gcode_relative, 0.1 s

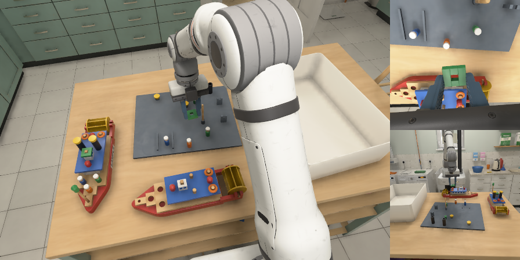R 574 95 200, -19 -2 -98, 9 -100 0, 33. Base. Camera 49 156 796, 60 -8 -79, -18 -98 -5

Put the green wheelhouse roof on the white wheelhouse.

G91 G1 X-22.3 Y8.5 Z-6.0 A0.2 B0.0 C-0.4 S20.1
